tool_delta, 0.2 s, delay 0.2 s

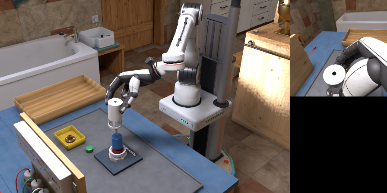R -118 681 1074, -48 73 -48, -71 0 70, 52, tips 21 26 177, 34 99 178, 9 100 178, -14 60 80, -31 60 72. Base. Camera 972, 0 51 86, 100 0 0

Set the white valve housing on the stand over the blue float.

R481504520501496501485t501520497i499491498m500489497r500500500l501500500 B500500500
